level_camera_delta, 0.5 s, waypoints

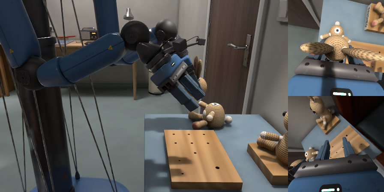R 133 217 564, 69 70 -18, -47 25 -84, 42. L 186 256 797, 51 86 -1, -2 0 -100, 72. Base. Camera 1188, 0 34 94, 100 0 0

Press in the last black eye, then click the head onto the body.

R500500500 L546497499500499500490 B500500500
